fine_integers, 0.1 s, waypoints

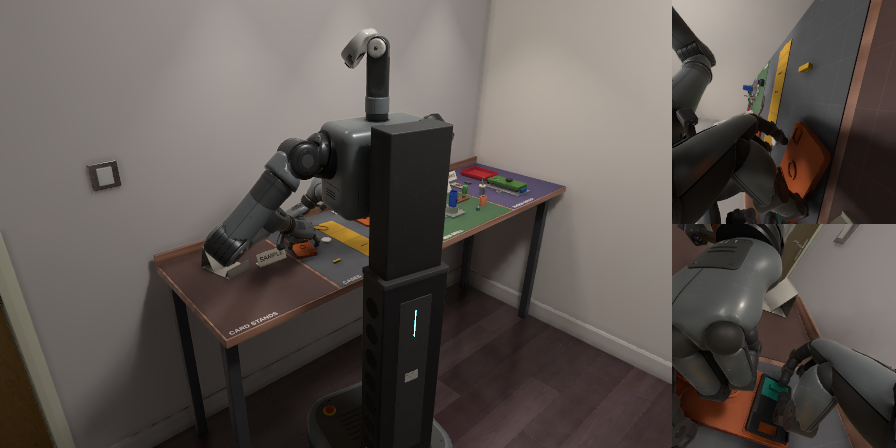R 468 103 24, 3 8 -100, 27 96 8, 2, tips 17 31 108, 25 54 108, 6 45 65, -13 42 58. L 393 87 24, 56 -16 -81, 19 98 -6, 55, tips 17 3 123, 28 -92 125, 6 -45 63, -14 -43 56. Base. Camera -1010 666 793, 81 -41 -41, -46 -89 -1
46810,10346,2401,4302,30943,1283,211,1691,3081,10802,2459,5393,10782,560,4490,6541,-1345,4202,5811,39339,8748,2413,2200,25188,-1594,5463,1694,278,12312,2765,-9155,12487,560,-4516,6319,-1354,-4266,5631,0,0,0

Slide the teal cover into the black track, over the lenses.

46855,10287,4618,4297,30940,1284,486,1690,3075,10803,2547,6067,10873,560,4381,7334,-1336,3995,6510,39287,8744,5672,2184,25225,-1628,4799,1685,-406,12212,2731,-8572,11991,560,-4398,7514,-1354,-4066,6631,48,0,-9
